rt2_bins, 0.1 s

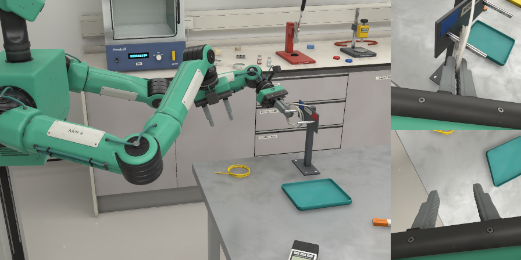R 659 -54 1142, 32 15 -94, 95 0 32, 50. L 917 198 1060, 55 -69 -47, -78 -62 1, 4. Camera 585 -1382 1651, 0 93 -38, 100 0 -2

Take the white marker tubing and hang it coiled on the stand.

0 128 128 128 128 128 128 140 128 128 128 128 128 128 255
